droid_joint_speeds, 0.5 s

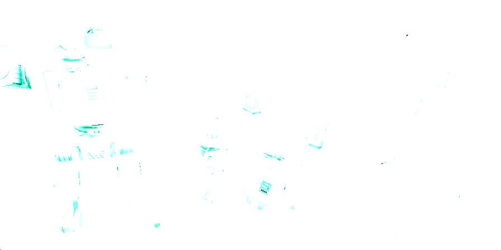R joints 124 5 -94 92 -56 88 -95, 340 29 1102, 0 0 -100, 0 -100 0, 94. L joints 78 47 -78 67 -100 90 -27, 542 383 886, 0 2 -100, 72 69 1, 32. Torso joints 362. Camera 1081 143 1381, -86 27 -43, 28 96 3

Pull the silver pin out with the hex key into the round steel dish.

[0.00, 0.00, 0.00, 0.00, 0.00, 0.00, 0.00, 0.00, -0.02, 0.04, 0.00, 0.02, 0.00, -0.01, -0.03, 0.66, 0.000]
